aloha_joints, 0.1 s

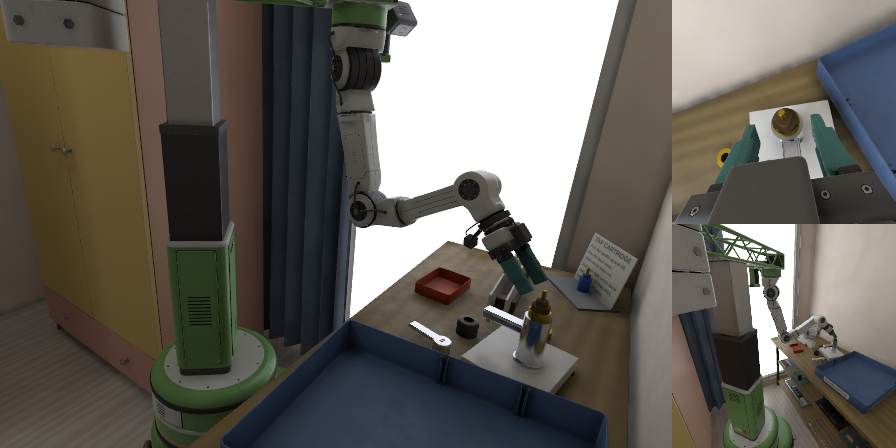R joints 71 9 -25 110 -2 -75 8, 639 -467 208, 41 -55 -72, -80 -60 0, 61. Torso joints 598. Base. Camera 129 -1162 582, 14 93 -34, 99 -13 5
[1.235, 0.164, -0.431, 1.922, -0.036, -1.314, 0.146, 0.65, 0.598, 0.000, 0.000, 0.000]

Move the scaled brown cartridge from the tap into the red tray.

[1.225, 0.192, -0.428, 1.824, -0.031, -1.242, 0.158, 0.24, 0.598, 0.000, 0.000, 0.000]
